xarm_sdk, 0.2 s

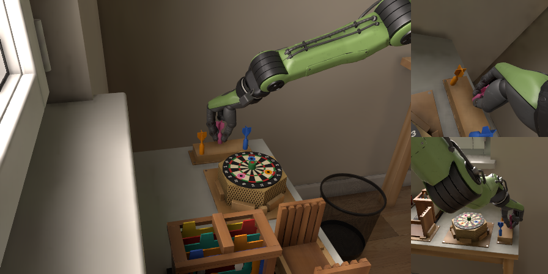R 401 -486 796, 0 0 -100, 57 -82 0, 3, tips 15 38 124, 24 56 126, 7 55 125, -10 40 63. Base. Camera 686 269 1295, -26 -81 -53, -95 30 2
arm.set_servo_cartesian([401.1, -486.5, 796.0, 179.9, -0.2, 34.8])
arm.set_gripper_position(25)
arm.move_thumb(15.3, 37.7, 123.9)
arm.move_index(24.3, 56.1, 125.5)
arm.move_middle(6.5, 54.9, 125.0)
arm.move_ring(-10.1, 40.2, 63.5)
base.move(0.0, 0.0, 0.0)

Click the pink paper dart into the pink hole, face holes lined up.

arm.set_servo_cartesian([401.4, -486.4, 813.1, 179.9, -0.3, 31.7])
arm.set_gripper_position(0)
arm.move_thumb(16.2, 49.8, 119.8)
arm.move_index(22.3, 48.6, 122.5)
arm.move_middle(5.8, 49.3, 122.4)
arm.move_ring(-10.1, 40.2, 61.7)
base.move(-0.1, 0.0, 0.0)
